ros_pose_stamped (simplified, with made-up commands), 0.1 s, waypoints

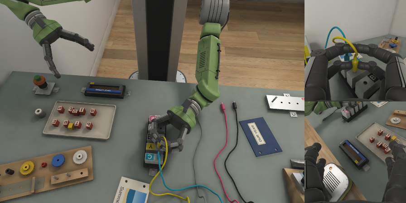R 361 -333 152, 54 62 -57, 65 -74 -18, 126, tips 18 -74 147, 18 74 147, -18 74 147, -18 -74 147. L 657 -73 90, 70 -71 3, -72 -70 0, 0, tips 19 6 129, 18 -3 130, -18 -11 128, -18 11 128. Base. Camera 859 -98 625, -55 3 -84, 7 100 -1
right_pose: {position: {x: 0.3611, y: -0.3325, z: 0.1517}, orientation: {x: -0.842, y: -0.273, z: -0.400, w: 0.237}}
right_gripper: {position: 0.1261}
right_thumb: {thumb_x: 0.0184, thumb_y: -0.0738, thumb_z: 0.1467}
right_index: {index_x: 0.0184, index_y: 0.0736, index_z: 0.1467}
right_middle: {middle_x: -0.0184, middle_y: 0.0736, middle_z: 0.1467}
right_ring: {ring_x: -0.0184, ring_y: -0.0736, ring_z: 0.1467}
left_pose: {position: {x: 0.6568, y: -0.0727, z: 0.0905}, orientation: {x: 0.643, y: -0.271, z: 0.661, w: 0.278}}
left_gripper: {position: 0.0000}
left_thumb: {thumb_x: 0.0185, thumb_y: 0.0060, thumb_z: 0.1294}
left_index: {index_x: 0.0184, index_y: -0.0033, index_z: 0.1296}
left_middle: {middle_x: -0.0184, middle_y: -0.0106, middle_z: 0.1284}
left_ring: {ring_x: -0.0184, ring_y: 0.0107, ring_z: 0.1284}
base: {forward: 0.0000, left: 0.0000, turn_left: 0.000}

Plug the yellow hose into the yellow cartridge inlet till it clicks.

right_pose: {position: {x: 0.3613, y: -0.3327, z: 0.1516}, orientation: {x: -0.842, y: -0.273, z: -0.400, w: 0.236}}
left_pose: {position: {x: 0.6548, y: -0.0728, z: 0.0742}, orientation: {x: 0.645, y: -0.274, z: 0.659, w: 0.273}}
left_thumb: {thumb_x: 0.0185, thumb_y: -0.0140, thumb_z: 0.1132}
left_index: {index_x: 0.0184, index_y: 0.0269, index_z: 0.1012}
left_middle: {middle_x: -0.0184, middle_y: 0.0195, middle_z: 0.1044}
left_ring: {ring_x: -0.0184, ring_y: -0.0190, ring_z: 0.1044}
base: {forward: -0.0002, left: 0.0004, turn_left: 0.000}
